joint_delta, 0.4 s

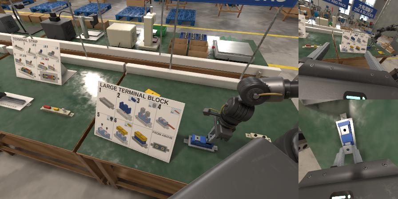R joints 91 91 -119 133 -61 -17 -100, 274 -455 916, 9 11 -99, 74 -68 -1, 25. L joints -17 61 40 112 -59 46 -121, 408 408 1172, 43 -90 -10, -90 -44 4, 110. Torso joints 812. Head -29 46. Camera 121 -39 1509, 61 -33 -72, -48 -88 0

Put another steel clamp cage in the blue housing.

R484493489489526489487489 E501500
